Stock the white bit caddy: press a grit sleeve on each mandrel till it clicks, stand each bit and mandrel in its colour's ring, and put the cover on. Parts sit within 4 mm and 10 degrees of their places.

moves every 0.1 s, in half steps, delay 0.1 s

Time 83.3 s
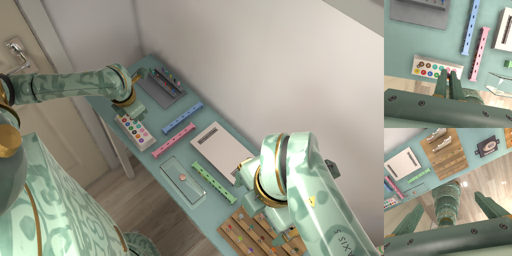C560 R533646290499600500549501413110e546582221 L461710381516598514565500424007e380660368

hold
hold
hold
L500518500
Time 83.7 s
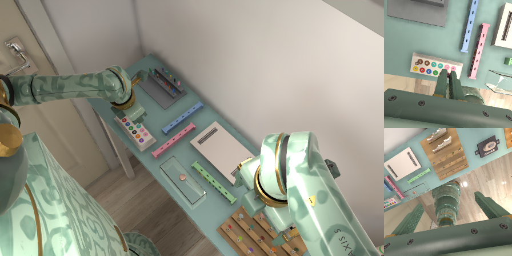C560 R533646290499600500549501413110e546582221 L461710380516598513564500423007e380660368

L500536500
L500538500
L500530500
L499522499
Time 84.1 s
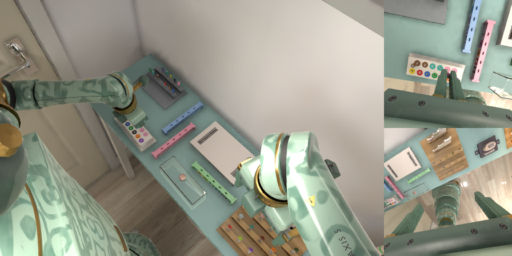C560 R533646290499600500549501413110e546582221 L461717381515598513564500423007e380662366

L499518499
L500520500
L500520500
L500512500
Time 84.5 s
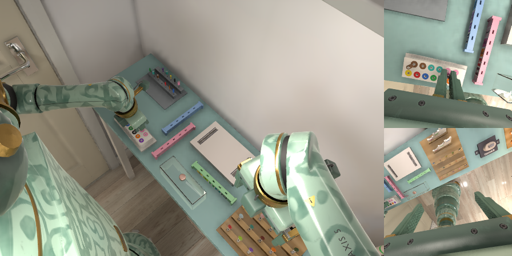C560 R533646290499600500549501413110e546582221 L461721380516598513564500423007e380663364

hold
hold
L500500500500500500504
hold
